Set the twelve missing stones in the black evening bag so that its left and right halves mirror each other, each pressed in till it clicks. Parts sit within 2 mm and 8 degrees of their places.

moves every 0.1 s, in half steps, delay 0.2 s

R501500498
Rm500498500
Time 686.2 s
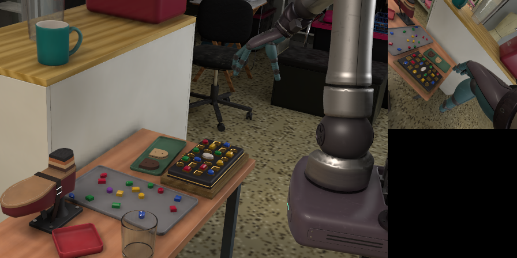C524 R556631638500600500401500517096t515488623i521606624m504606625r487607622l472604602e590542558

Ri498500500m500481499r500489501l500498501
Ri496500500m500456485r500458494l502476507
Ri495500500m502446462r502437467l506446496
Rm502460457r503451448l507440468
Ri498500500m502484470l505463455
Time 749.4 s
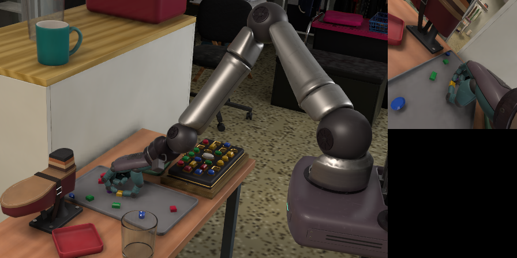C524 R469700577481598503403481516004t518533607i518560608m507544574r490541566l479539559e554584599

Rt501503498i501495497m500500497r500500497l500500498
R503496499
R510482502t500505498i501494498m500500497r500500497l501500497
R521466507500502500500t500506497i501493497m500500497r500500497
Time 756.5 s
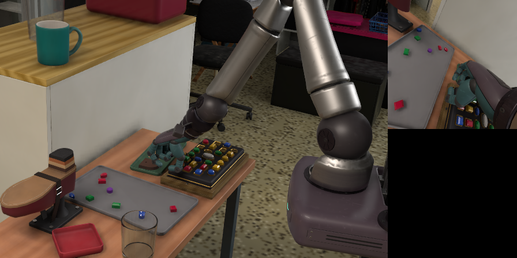C524 R495687590500600500415501553010t517529607i518564608m506544574r490540566l479540559e561557576

R379514437502512501500e406536425
R380516440500512500500
R389518444499512502500
R403520452499512502500
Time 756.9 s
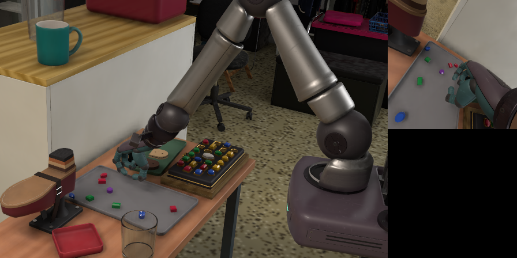C524 R473689579500600500419500559009t517530607i518564608m506544574r490540566l479540559e542561562

R428518465499510502500
R452516475500508500500
R475510487
R490504493
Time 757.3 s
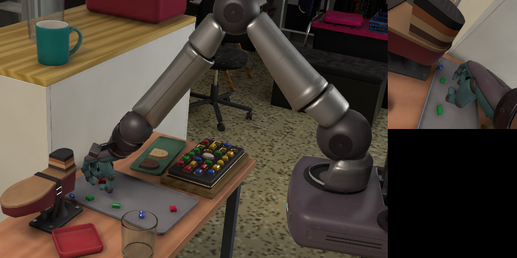C524 R455693571500600500424500565009t517530607i518564608m506544574r490540566l479540559e530570555

hold
hold
hold
hold
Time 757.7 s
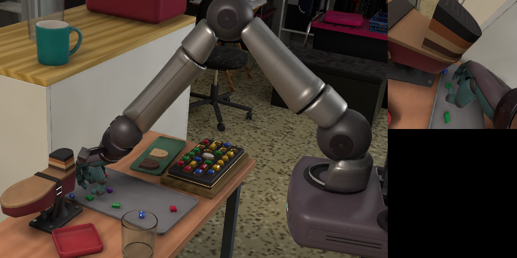C524 R452694569500600500425500566009t517530607i518564608m506544574r490540566l479540559e528572554

hold
R501498503
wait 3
R502514501
R504528502500498500500
R502532501
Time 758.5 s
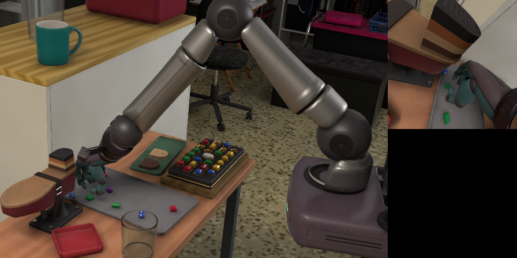C524 R451694569500600500425500566009t517530607i518564608m506544574r490540566l479540559e528572554

R502526501
hold
hold
hold
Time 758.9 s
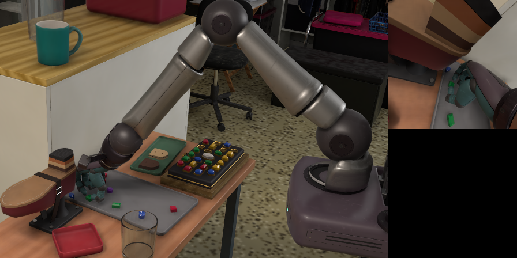C524 R451699569500600500424500565009t517530607i518564608m506544574r490540566l479540559e526575554

Rt500504500i500495500
hold
Ri500495500
Rt500502500i501495500
Rt500498499i500499499
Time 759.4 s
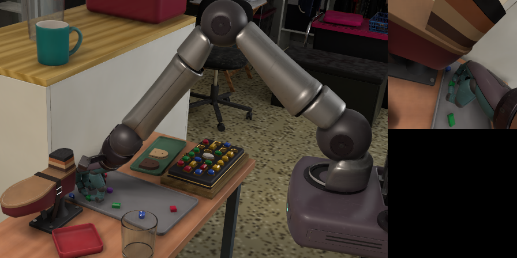C524 R451699569500600500424500565005t517532607i518561608m507544574r490540566l479540559e525576554

Rt501501498i501497498m500500499r500500499l500500499
R504498502t501502498m500500497r500500497l500500498
R508486506499498502500t500504499i500497499l500500497
R517470516t500504498i500495498m500500497r500500497
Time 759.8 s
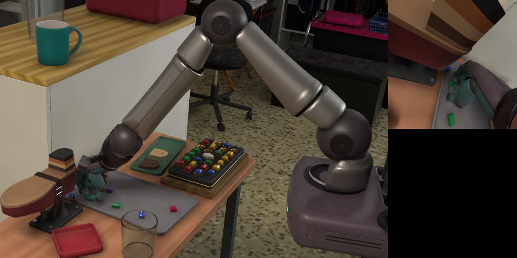C524 R451699569500600500424500565004t517532606i518559608m507544574r490540566l479540559e525576554

R540456539500494500500t500505498i501494498m500500497r500500497l501501498
R562450559500492500500t500506497i501493497m500500497l501501498
R581456576500490500500m500500497r500500497l501501498
R587464581500490500500
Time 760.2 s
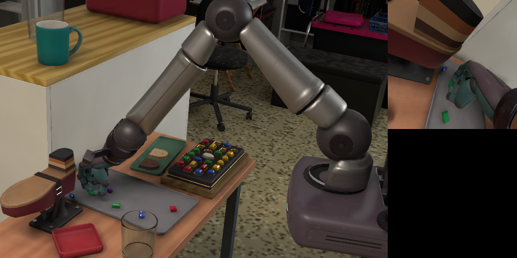C524 R454695572500600500423500564003t518533606i518559608m507544570r491540562l479540556e529572555

R592472585500492500500m500500497r499501497l500500498
R592478585500492500500
R592482585500490500500m500500497l500500498
R592484585500490500500
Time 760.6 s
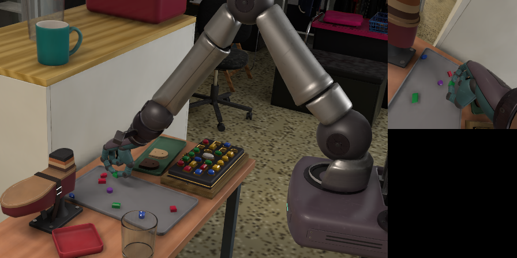C524 R468689586500600500420500560003t518533607i518559608m507544566r490540559l479541554e540563561

R592484585498490499500m500501498r500501499l500501498
R592484585500490500500
R592488585500490500500
R592490585500490500500r500501499
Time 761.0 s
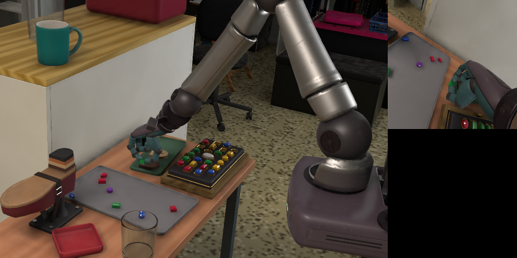C524 R484686601500600500416500555004t518533607i518559608m507544563r490541557l478541552e555560575

R592490585500490500500
R592492585500490500500
R592492585500490500500
R590492584499490502500
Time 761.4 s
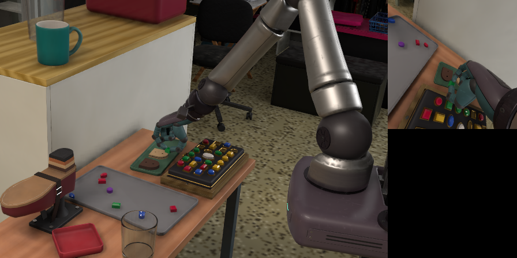C524 R500684616500600500413500550004t518533607i518559608m507545563r490542556l478542551e573560586

R583492577499492502500
R570496565500494500500
R544508540500496500500
R521518518
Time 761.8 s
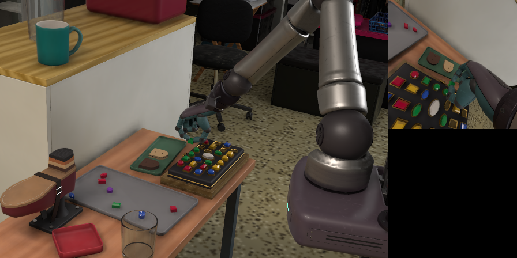C524 R516683631500600500410500544004t518533607i518559608m507545563r490542556l478542551e591563593

R506520502
R501514498
R501508498
R501502498
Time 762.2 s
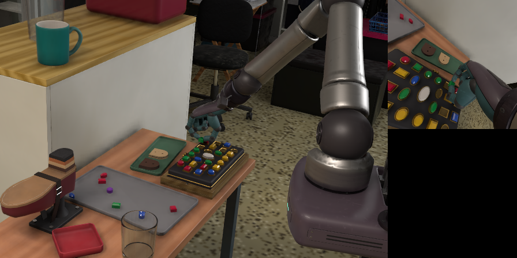C524 R522685636500600500410500543004t518533607i518559608m507545563r490542556l478542551e596566597

hold
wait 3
R500498496
hold
hold
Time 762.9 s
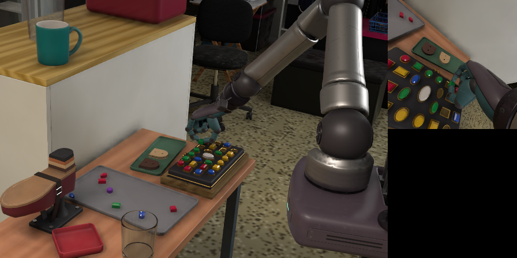C524 R522686636500600500410500543004t518533607i518559608m507545563r490542556l478542551e596567597

hold
hold
R501506498
R501514498i501492496r500501500
R501516498
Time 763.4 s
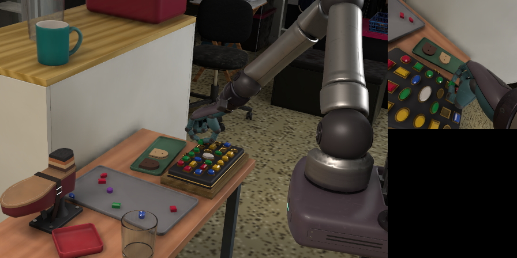C524 R522686636500600500410500543004t518533607i518559608m507545563r490542556l478542551e596567597

R501514498
hold
hold
R501500498
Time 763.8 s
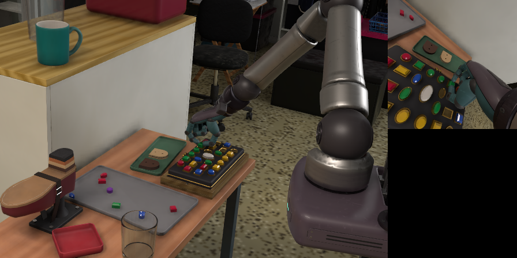C524 R522689636500600500410500543004t518533607i518559608m507545563r490543556l478542551e596569599

hold
hold
Rt500503499i501496498
Rt500500501i500499500
Rt500498500i500502500
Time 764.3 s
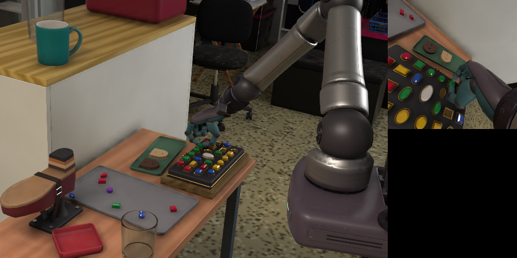C524 R522689636500600500410500543004t518533607i518559608m507545563r490543556l478542551e596569599

Rt500495501i499505500
hold
Rt500499500i499504500m500499504r500499502l500499501
Rt500501499m500499506r500500504l501498505
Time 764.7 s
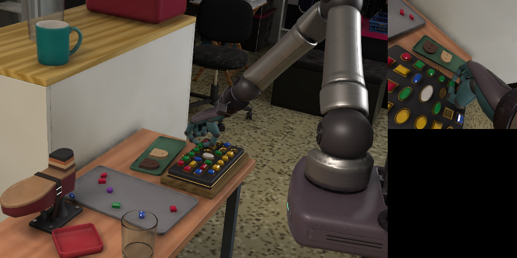C524 R522689636500600500410500543007t518531607i518561608m507545563r490543556l478542551e596569599

Rm500500507r500499504l500498504
R501494498i500500499m500500506r500497505l500500504
R501484498m500500505r500497504l500499504
R493480501r500498504l501499504
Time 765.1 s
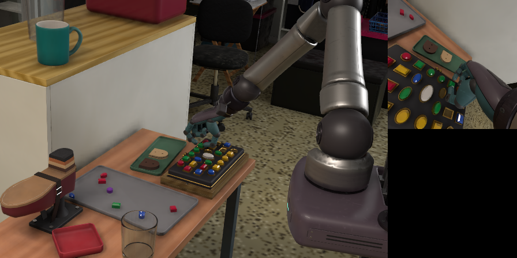C524 R522689636500600500410500543010t518529607i517565609m507544568r490543560l479540554e596569599

R479486508m500500502r500500502
R474496511r500500502
R480508507r500501501l500500501
R496518500r500501501
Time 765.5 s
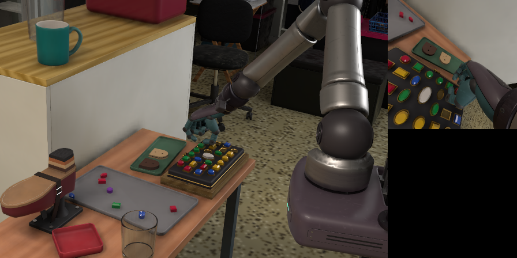C524 R520687636500600500410500543010t518529607i518565608m507544573r490539564l479539559e595567598

R507528494
R511528494
hold
Rt500497504
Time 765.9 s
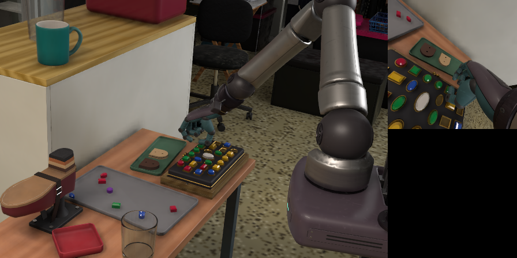C524 R518688637500600500410500543008t518531605i518565608m507544574r490540566l479539560e593569599

Rt500496506
Rt500495507
Rt500494507
R501514498t500493508
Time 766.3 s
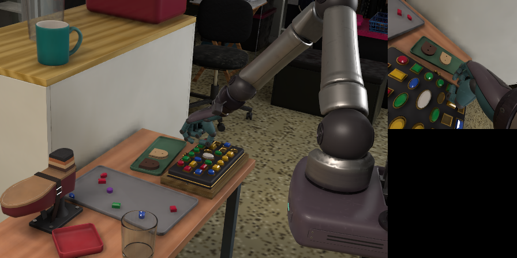C524 R519689637500600500410500543006t517533602i518565608m507544574r490540566l479539560e593570600

R497502501t500492508
R490494498t500491508
R486490492499496502500t500491507
R469486471498490504500
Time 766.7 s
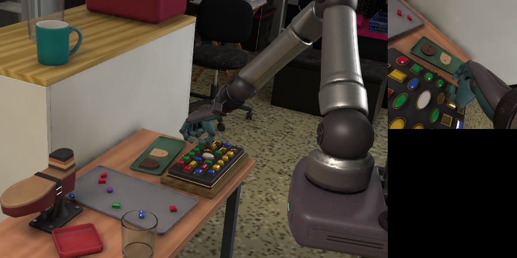C524 R519689637500600500410500543006t517533604i518565608m507544574r490540566l479539560e592569599

R441486444499482506500t502495503
R417486423499476506500
R406490414499474508500t500504497
R404496413499474508500t500505496
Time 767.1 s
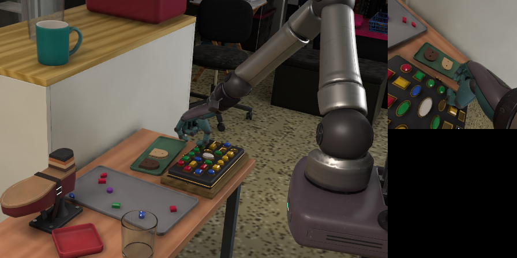C524 R513686633499600499408499538015t517524611i518565608m507544574r490540566l479539560e591568598

R404500413499474508500t500505496
R403502413499472508500
R403504413499472508500
R404506413497472507500
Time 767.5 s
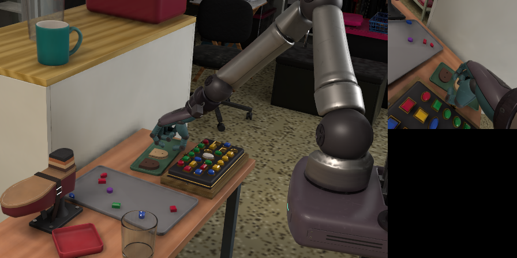C524 R496686618495600498403495523011t518528607i518565608m507544574r490540566l479539560e583570599

R406508414497474507500
R404508413497474507500
R404508413496474509500e426536499
R404510415496472509500e424540496
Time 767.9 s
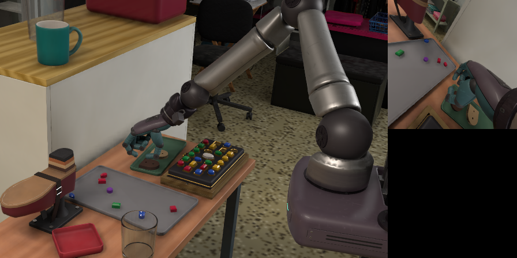C524 R478687603491599495401491506009t518530606i518565608m507544574r490540566l479539560e572575601

R405512416495472507500e423544493
R404514415495474507500e422550489
R406516414495474507500
R412516421495474507500
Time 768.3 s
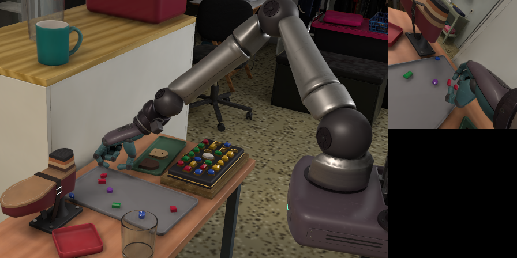C524 R461689588488599491401487490009t518530606i518565608m507544574r490540566l479539560e559582600

R424516433495476507500
R443514450496480505500
R463514465498486504500
R480508481498492504500
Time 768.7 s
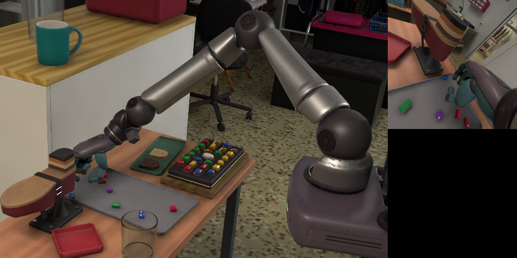C524 R445692574486598486405483474009t518530606i518565608m507544574r490540566l479539560e546591597

R491504490
hold
hold
hold
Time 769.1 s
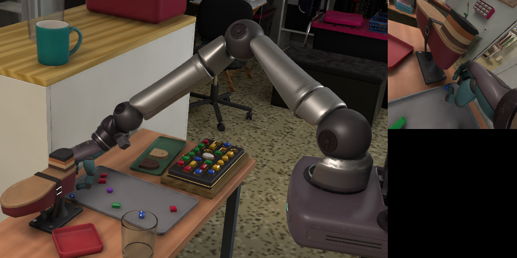C524 R439694569486598484407481469009t518530606i518565608m507544574r490540566l479539560e541596596

hold
hold
R502498501
R504498502
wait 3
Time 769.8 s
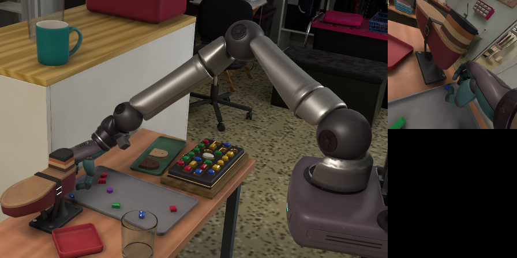C524 R439694569485598484407481469009t518530606i518565608m507544574r490540566l479539560e542596596

R501514498500498500500
R501528498
R503532499
R503524499500498500500
R502512501
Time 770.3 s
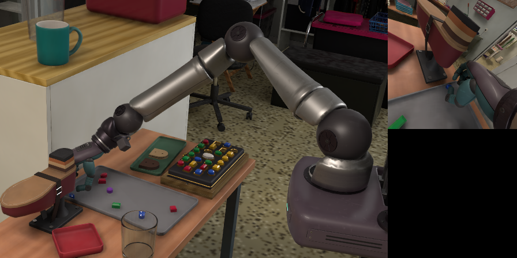C524 R439696569485598484407481468009t518530606i518565608m507544574r490540566l479539560e541598597

hold
hold
R503500499
hold
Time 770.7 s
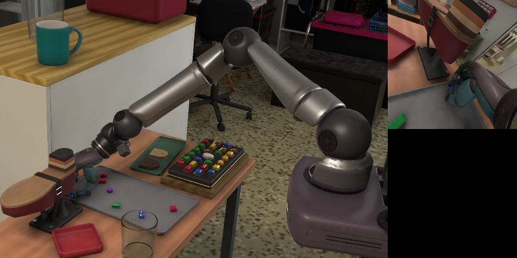C524 R439699569486598483408481467009t518530606i518565608m507544574r490540566l479539560e541601598

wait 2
Rt500503500i501495500
hold
Ri501495500
Rt499503500i500495500
Ri500495500
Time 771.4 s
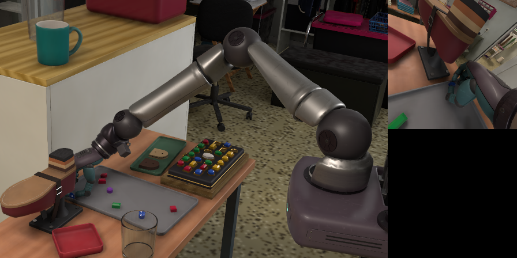C524 R440699569486598483408481467005t518532606i518560608m507544574r490540566l479539560e541601598

Rt500503500i500496500
Rt500500499i500499499
Rt501503498i501497498m500500498r500500498l500501498
Rt501505496i501495496m500500497r500500497l501500497
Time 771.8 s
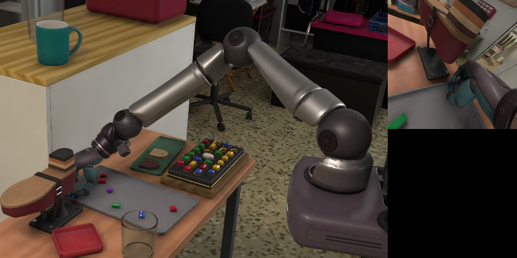C524 R440699569486598483408481467002t517533607i518558608m507544574r490540566l479539560e541601598

Ri501495497m500500497l501500497
Rt500506497i501493497m500500497r500500497l501501497
Rm500500497r500500497l501500498
R504492500500504500500m500500497l500500498
